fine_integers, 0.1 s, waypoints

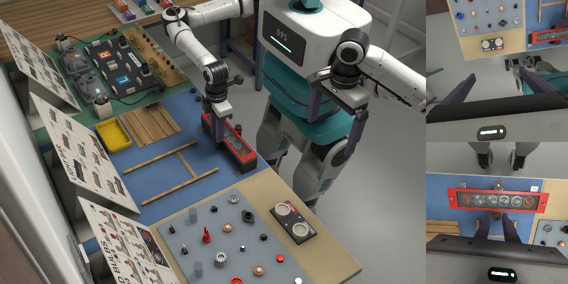R 370 -15 905, 0 -1 -100, 10 100 -1, 31. L 241 339 1142, 0 0 -100, 0 -100 0, 128. Base. Camera 876 857 1908, -34 -61 -72, -86 51 -2
36963,-1530,90480,-1527,-31355,106,3081,24058,33897,114210,31411,0,20,12800,0,0,0

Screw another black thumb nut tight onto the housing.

37013,-1544,90510,5987,-30844,91,3080,24056,33894,114212,31410,1,20,12800,-3,4,2
